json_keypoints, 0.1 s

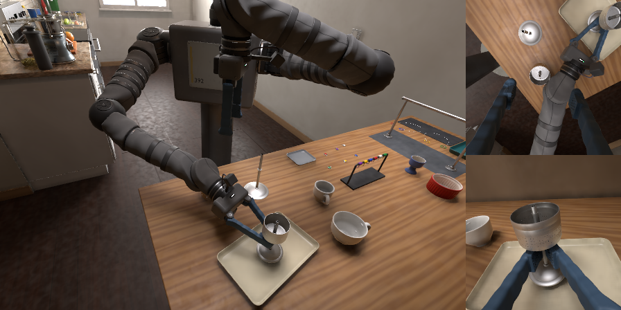R 586 268 59, 48 84 -26, 87 -50 0, 5. L 416 126 279, 0 0 -100, 100 -9 0, 86. Camera 946 204 553, -81 -10 -58, -17 98 6
{"right": {"points": [527.6, 167.2, 89.7, 574.9, 273.8, 58.6, 596.2, 261.5, 58.5]}, "left": {"points": [416.2, 126.4, 399.4, 468.8, 121.2, 279.4, 363.6, 130.8, 279.4]}}

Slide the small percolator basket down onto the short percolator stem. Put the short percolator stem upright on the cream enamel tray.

{"right": {"points": [527.5, 167.3, 82.8, 576.9, 272.6, 51.5, 594.2, 262.6, 51.5]}, "left": {"points": [416.0, 125.9, 399.3, 468.6, 120.8, 279.4, 363.4, 130.3, 279.3]}}
